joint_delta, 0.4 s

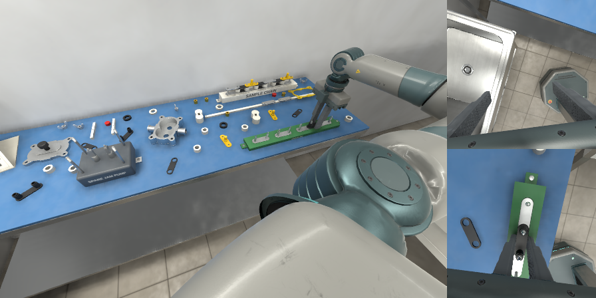R joints 99 115 -101 103 -95 88 -76, 249 -738 29, 0 0 -100, -91 42 0, 22. L joints -10 120 23 109 121 -90 28, 451 474 307, 0 0 -100, 0 -100 0, 128. Torso joints 698. Base. Head -44 49. Camera 107 -55 539, 46 -45 -76, -70 -72 0

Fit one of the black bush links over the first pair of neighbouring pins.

R500500502500501502500515 B500500500 E501500
